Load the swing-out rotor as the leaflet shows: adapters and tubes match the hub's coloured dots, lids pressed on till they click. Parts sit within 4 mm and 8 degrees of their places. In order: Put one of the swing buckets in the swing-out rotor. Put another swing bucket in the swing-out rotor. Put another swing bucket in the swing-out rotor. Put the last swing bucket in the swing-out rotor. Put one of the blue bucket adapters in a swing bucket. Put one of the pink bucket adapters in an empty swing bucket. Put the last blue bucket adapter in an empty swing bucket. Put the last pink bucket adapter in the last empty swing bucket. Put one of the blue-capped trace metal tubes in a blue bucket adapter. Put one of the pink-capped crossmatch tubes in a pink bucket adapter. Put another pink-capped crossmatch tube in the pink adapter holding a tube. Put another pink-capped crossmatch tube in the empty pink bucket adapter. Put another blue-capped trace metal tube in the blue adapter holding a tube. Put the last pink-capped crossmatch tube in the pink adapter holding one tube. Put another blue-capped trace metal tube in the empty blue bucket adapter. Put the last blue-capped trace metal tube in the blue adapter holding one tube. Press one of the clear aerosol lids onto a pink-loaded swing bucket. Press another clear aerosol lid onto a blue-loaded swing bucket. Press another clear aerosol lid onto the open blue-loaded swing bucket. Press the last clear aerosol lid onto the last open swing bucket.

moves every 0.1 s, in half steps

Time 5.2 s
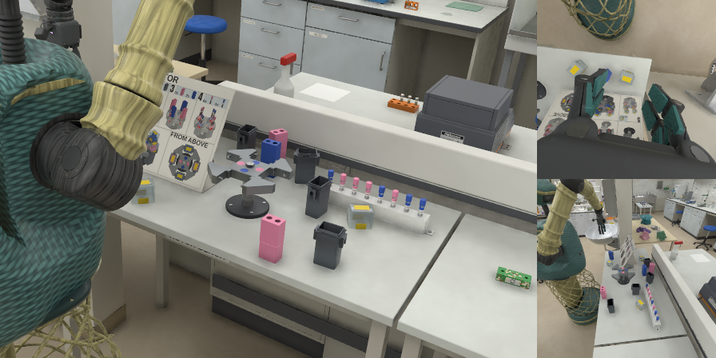C528 R379646648500600500425500566065e467540582

R591506543501494498500e560524495
R596506546501494498500e565528495
R598506546500494500500e563528494
R599506545500494500500e559528494
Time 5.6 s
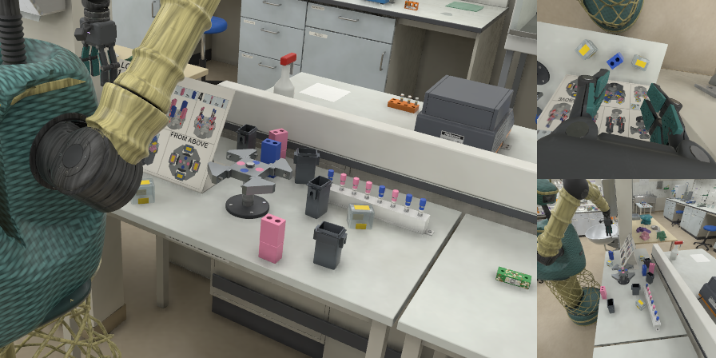C528 R399648658499600500422499562063e481546581

R597506544501494498500e556528495
R598506547501494498500e551530495
R598506547499494497500e549530495
R598506547501494498500e546532496
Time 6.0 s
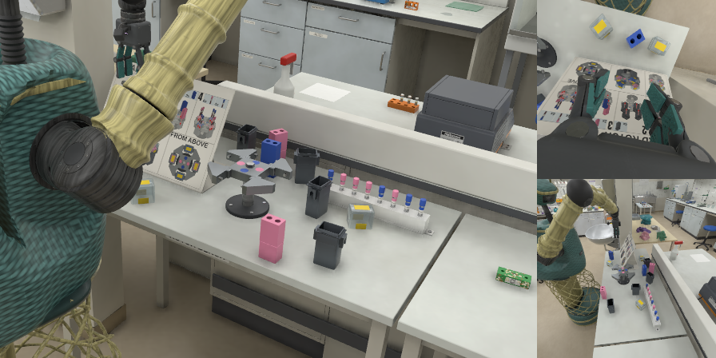C528 R420649668500600500419500559063e493553580

R598506547501494498500e545530493
R597508544501494498500e541532496
R598506547501494498500e539532499
R598506547501494498500e537534500
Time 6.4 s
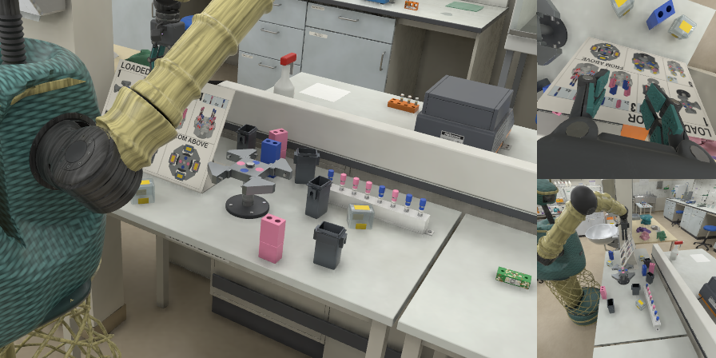C528 R441650679500600500416500555063e503560580

R597506548501494498500e533534503
R596506546500494500500e529534502
R596506546500494500500
R596508546501496498500
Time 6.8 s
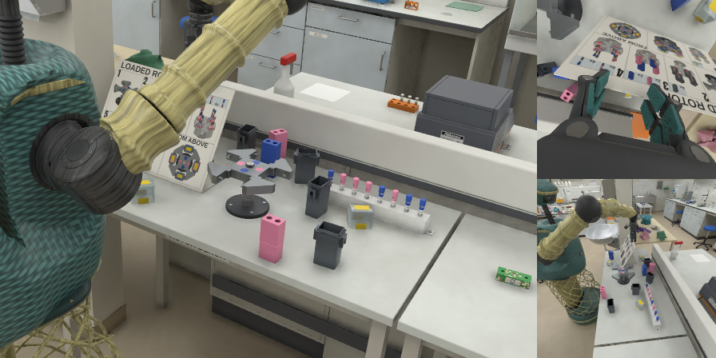C528 R460651688499600500414499551063e510568580

R593514544501496498500
R583520540501494498500
R566538533e513532517
R551556527501496498500
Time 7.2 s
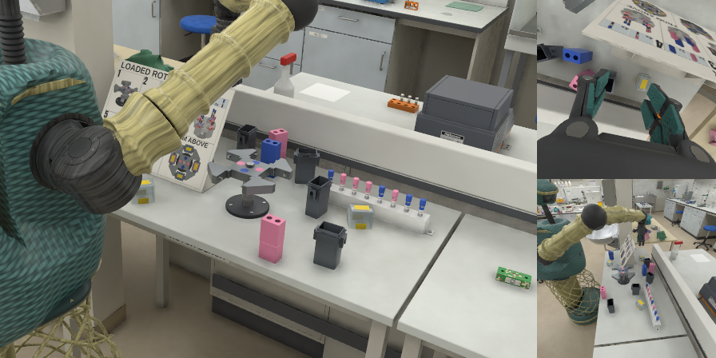C528 R479658697499600500412500548063e514577583

R546574524
R551586524501496498500
R554590526
R552586525501498498500
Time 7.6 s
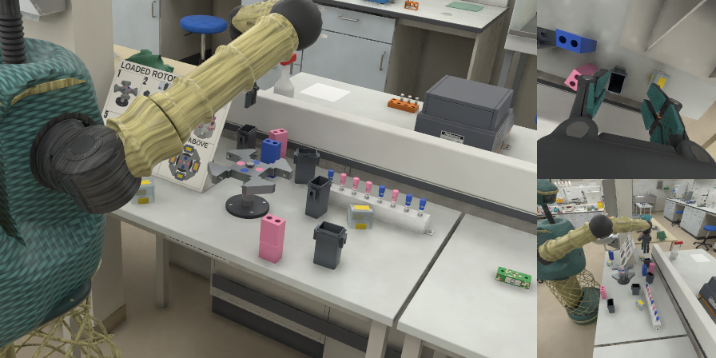C528 R490676703500600500411500546063e518588588

R542578519501498498500e507546520
R529566514e504536516
R518546508e503526511
R510530506500498500500
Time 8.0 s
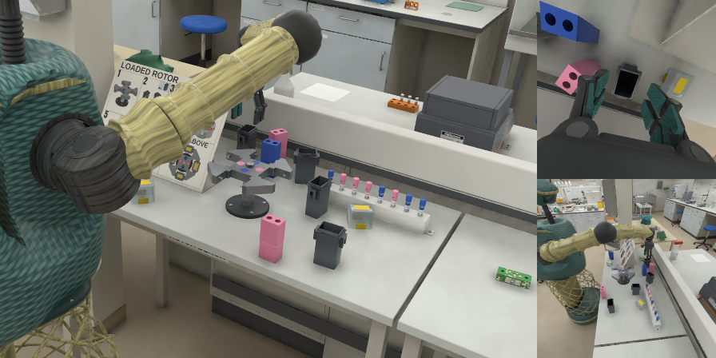C528 R496689706500600500411500545063e519597592

R505514503
hold
hold
hold
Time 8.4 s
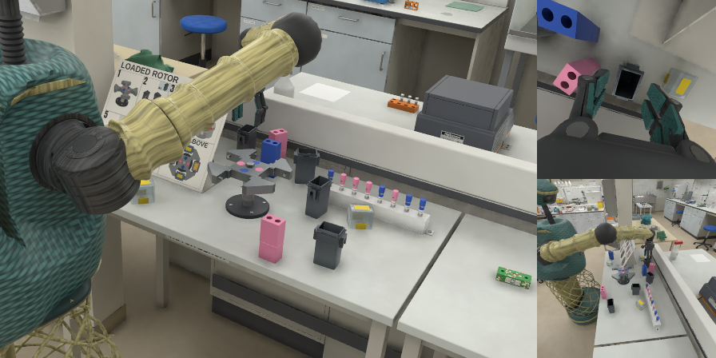C528 R497690706500600500410500545063e519598592

hold
hold
R498514499
R497528501
